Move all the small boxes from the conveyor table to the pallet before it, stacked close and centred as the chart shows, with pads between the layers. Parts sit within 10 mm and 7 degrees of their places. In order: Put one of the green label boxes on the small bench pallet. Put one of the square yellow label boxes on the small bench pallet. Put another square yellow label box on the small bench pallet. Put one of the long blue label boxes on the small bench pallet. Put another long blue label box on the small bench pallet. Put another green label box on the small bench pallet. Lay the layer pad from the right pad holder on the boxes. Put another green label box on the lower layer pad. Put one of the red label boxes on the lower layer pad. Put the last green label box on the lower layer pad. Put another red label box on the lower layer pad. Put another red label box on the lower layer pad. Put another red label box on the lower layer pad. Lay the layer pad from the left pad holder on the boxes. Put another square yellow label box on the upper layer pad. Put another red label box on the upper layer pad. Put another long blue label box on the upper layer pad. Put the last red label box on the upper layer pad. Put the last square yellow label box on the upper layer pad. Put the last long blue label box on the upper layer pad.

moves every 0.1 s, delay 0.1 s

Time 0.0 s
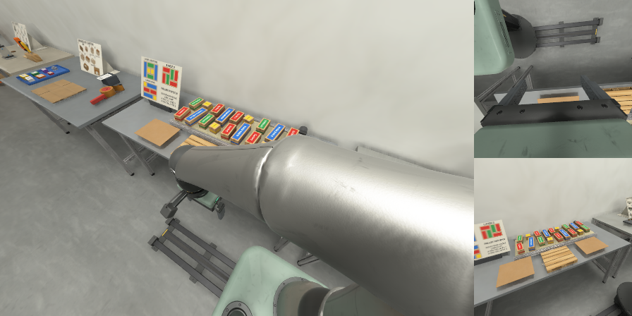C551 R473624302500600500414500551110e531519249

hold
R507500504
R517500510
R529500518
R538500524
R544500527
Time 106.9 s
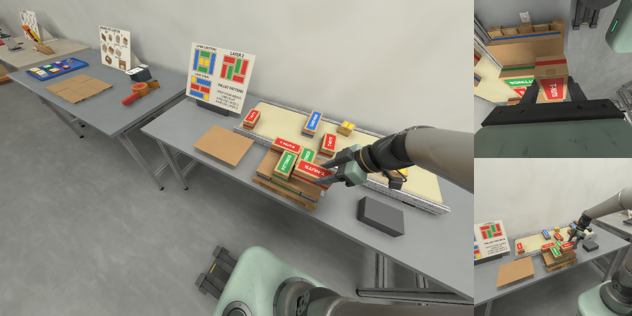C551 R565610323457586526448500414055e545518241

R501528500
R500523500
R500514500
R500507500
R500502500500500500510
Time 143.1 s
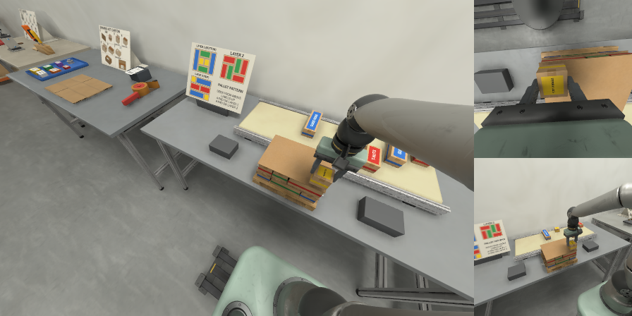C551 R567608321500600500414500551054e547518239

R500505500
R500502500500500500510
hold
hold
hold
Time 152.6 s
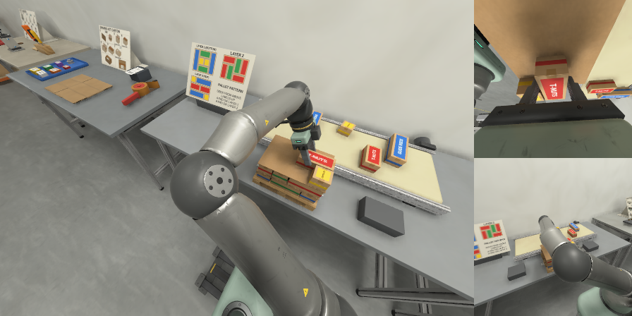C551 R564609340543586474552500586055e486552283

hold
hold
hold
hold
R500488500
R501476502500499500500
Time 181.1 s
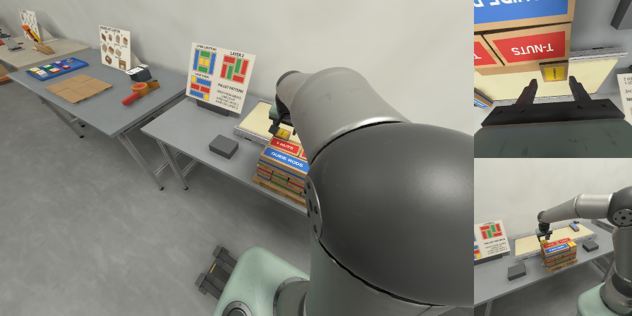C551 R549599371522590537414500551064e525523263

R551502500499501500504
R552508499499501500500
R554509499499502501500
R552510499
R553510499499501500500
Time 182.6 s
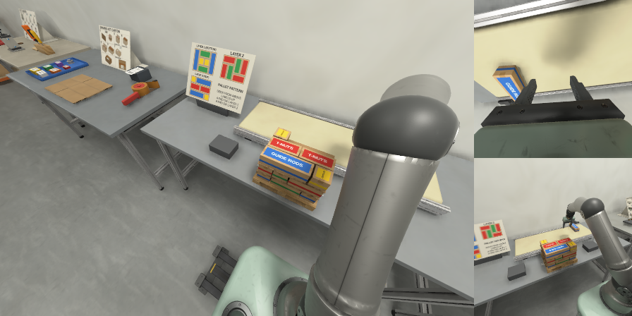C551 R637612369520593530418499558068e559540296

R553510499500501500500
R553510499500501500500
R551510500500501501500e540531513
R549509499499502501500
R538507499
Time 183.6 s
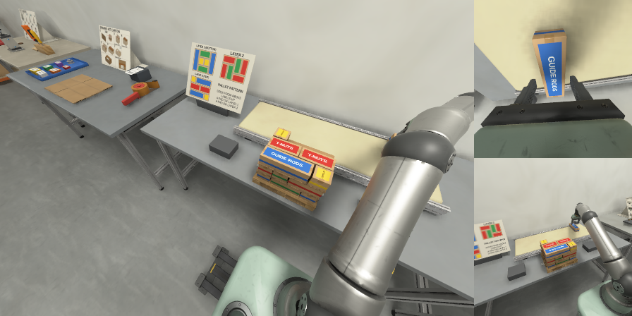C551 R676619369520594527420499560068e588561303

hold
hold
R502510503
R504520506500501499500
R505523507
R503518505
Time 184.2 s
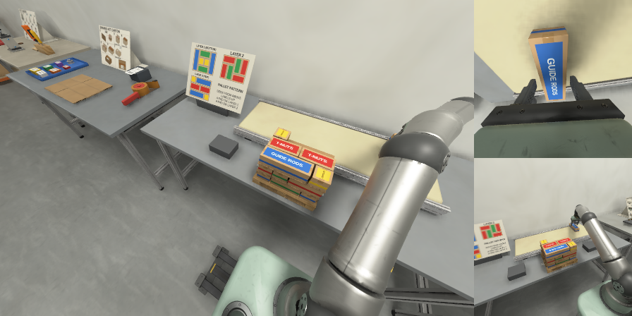C551 R677626371521594527421500561068e589564305

R502510502
R501503501
hold
R500500500500500500478
hold
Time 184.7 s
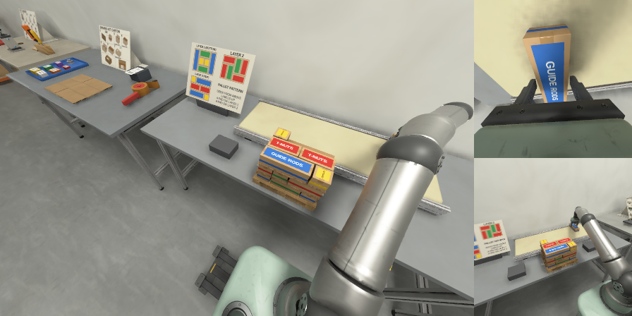C551 R678629371521594527421500561057e590566306

hold
hold
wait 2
R499488500
R495477499500502500500
R481472497500507500500
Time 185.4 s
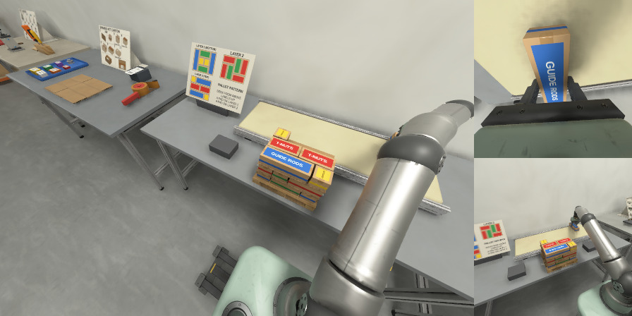C551 R677624371521594527421500562055e589564305

R467475496500513500500
R458479495500516500500
R455485494499518500500e450476502
R454489494499518500500e450481502
R454489494500518500500e453484499
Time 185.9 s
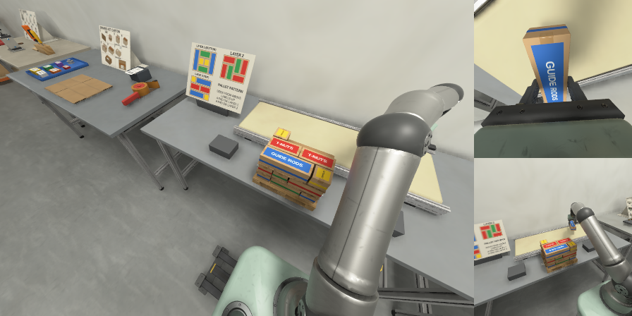C551 R655614368529594519443500582055e564549305

R455488493500519500500
R454489494500518500500
R454489494499518500500
R454488494499519500500
R453489494500519500500
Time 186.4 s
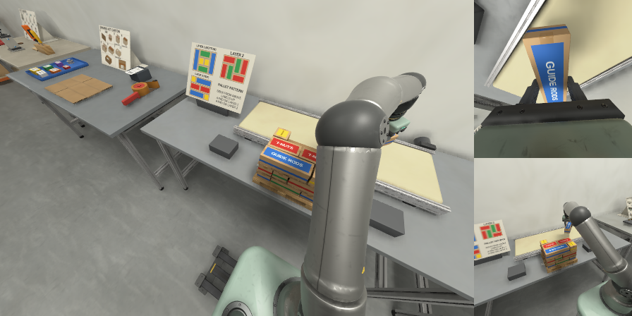C551 R629608365534594508476500597055e540543302

R453489493500518500500
R454489493499518501500e464501494
R454489494499518501500
R453489494500518500500
R453488494500518500500
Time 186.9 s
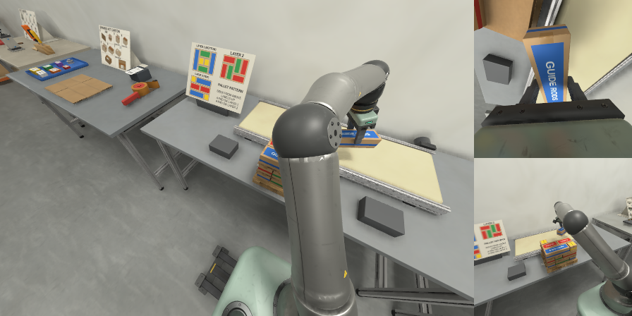C551 R603602361534594497511499599055e521543297

R453489494499518500500
R453489494499519500500
R453489494500518500500e473508495
R456490495500517500500
R465492496499513500500
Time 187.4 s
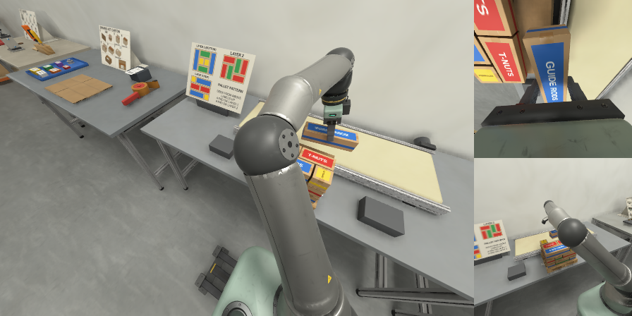C551 R578596358531594486544499590055e506546293

R477494497499509500500
R489497499
R497499500500501500500
hold
hold
R499509501
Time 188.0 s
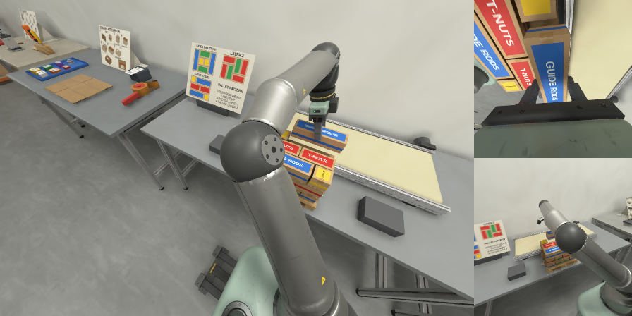C551 R572594357529594482551500586055e504547293

R499519501
R499526501500501500500
R499527500
R500522500
R500514500
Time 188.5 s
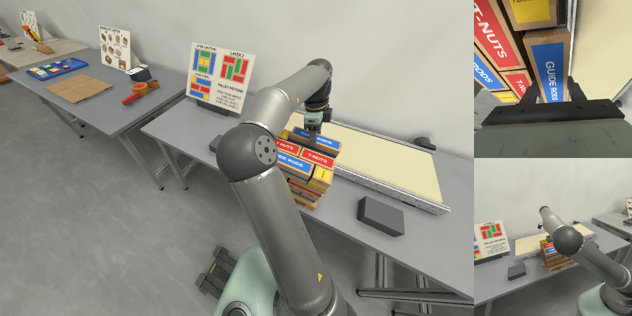C551 R571606357529594482552500585055e501550295

hold
R500501500500500500510
R500500500500500500505
hold
hold
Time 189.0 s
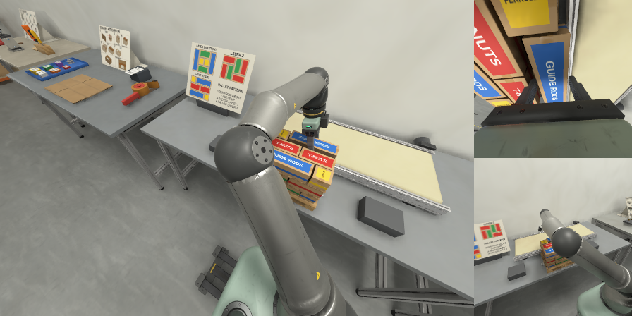C551 R571609357529594482552500585060e501550295

hold
hold
R500500500500500504500
R500499500499500508500
R500497501497501512500
R498497501496501516500
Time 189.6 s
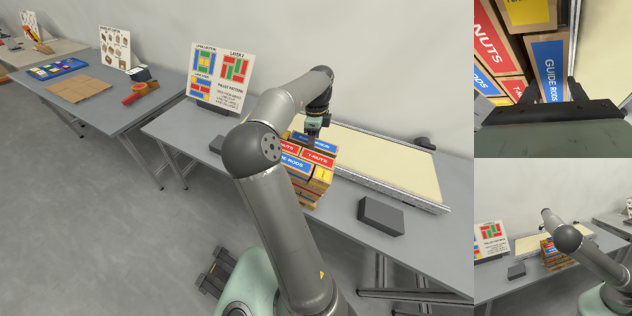C551 R571608358519596480552508585060e507548297

R500497501497502517500
R499497501497503517500
R499497501497502516500
R500497500497502514500
R498498497498502509500
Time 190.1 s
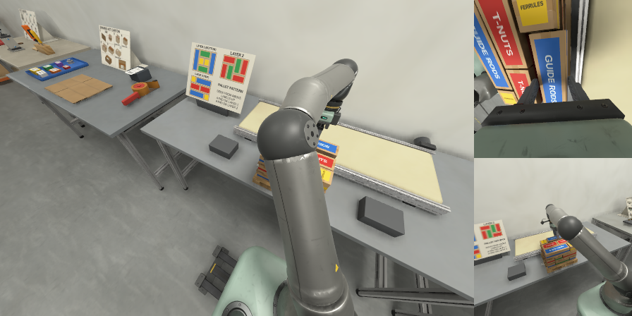C551 R571606358488596474550529582060e522547303

R496500494499501504500
R494500492
R496500493e493498495
R498500496
hold
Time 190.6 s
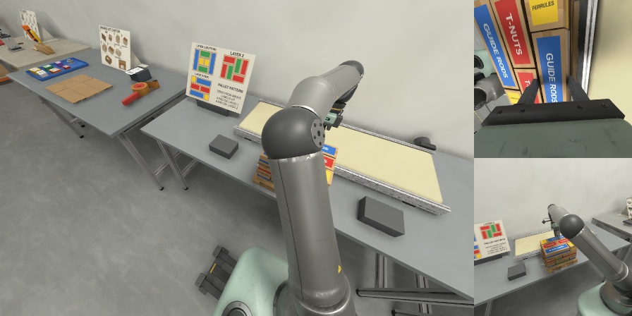C551 R569606355484595473549531581060e520546301

hold
R501491501
R501480502501500500500
R501469502502500499500
R501462502504500497500
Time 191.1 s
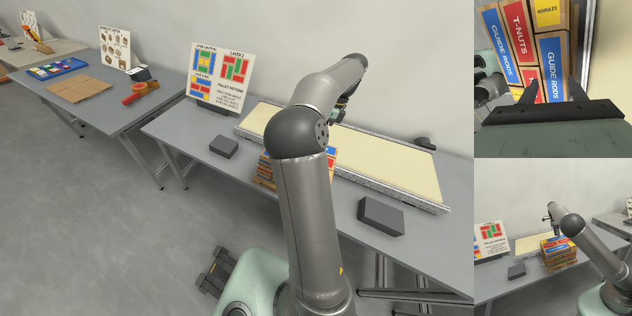C551 R569598356485596475550529582060e522544299

R502461502508500495500
R502464502512500494540e494484478
R502468503513500493540
R501471503512500493533
R501477503509500495500
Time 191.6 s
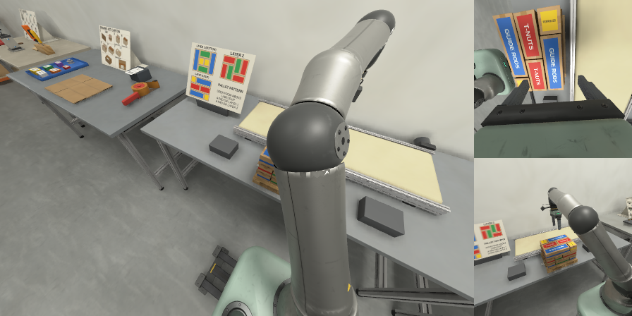C551 R570579357497600495552506585110e520536288

R501486502506500497500
R501494501503500498500
hold
hold
R500500500
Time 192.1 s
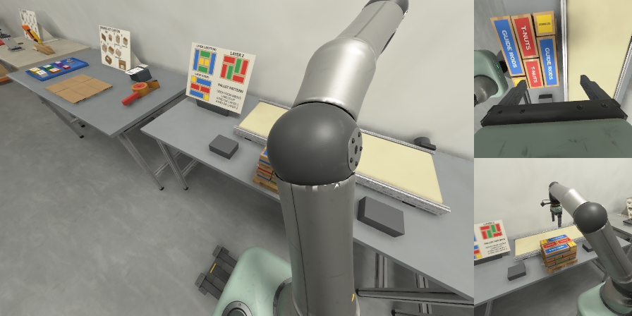C551 R570575357500600501552499586110e519534284

hold
hold
hold
hold
hold
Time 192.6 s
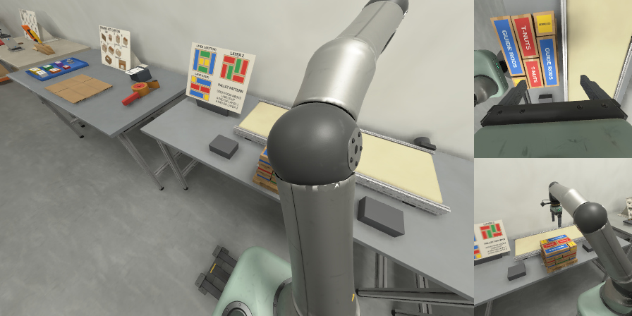C551 R570575357500600501552500586110e519534284

hold
hold
hold
hold
hold
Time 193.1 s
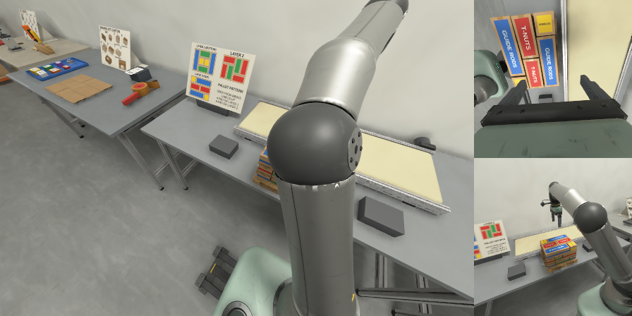C551 R570575357500600501552500586110e519534284

done
